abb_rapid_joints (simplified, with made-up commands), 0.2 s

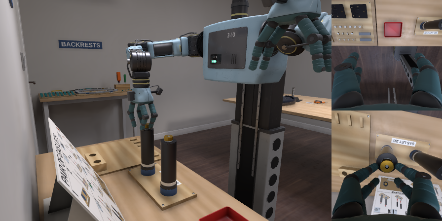R joints 84 30 -97 102 83 -82 -27, 439 -69 200, 0 0 -100, -17 99 0, 34, tips 18 -25 131, 19 25 131, -19 25 131, -19 -25 131. L joints -38 87 67 126 106 -115 127, 321 372 412, 0 0 -100, 0 -100 0, 112, tips 19 66 131, 19 -66 131, -19 -66 131, -19 66 131. Torso joints 775. Base. Camera 758 632 416, -50 -84 -21, -86 51 0
T_ROB_R: MoveAbsJ [84.5,30.0,-96.6,101.8,83.3,-81.9,-27.2], v10, fine, tool0;
T_ROB_R: g_MoveTo 33.6;
T_ROB_R: Set_thumb [18.2,-24.8,131.4];
T_ROB_R: Set_index [18.6,25.0,131.3];
T_ROB_R: Set_middle [-18.6,24.7,131.0];
T_ROB_R: Set_ring [-18.6,-24.7,131.1];
T_ROB_L: MoveAbsJ [-37.6,86.5,67.3,126.0,106.2,-115.3,126.8], v10, fine, tool0;
T_ROB_L: g_MoveTo 111.7;
T_ROB_L: Set_thumb [18.6,66.1,131.1];
T_ROB_L: Set_index [18.6,-66.1,131.0];
T_ROB_L: Set_middle [-18.6,-66.1,131.0];
T_ROB_L: Set_ring [-18.6,66.1,131.0];
Set_torso [775.0];
Set_base [0.0,0.0,0.0];

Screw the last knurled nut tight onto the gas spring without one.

T_ROB_R: MoveAbsJ [85.1,28.2,-97.4,101.9,83.6,-81.4,-65.3], v50, fine, tool0;
T_ROB_R: Set_thumb [18.2,-25.5,131.3];
T_ROB_R: Set_index [18.6,24.8,131.6];
T_ROB_R: Set_middle [-18.6,24.3,130.9];
T_ROB_R: Set_ring [-18.6,-24.8,131.1];
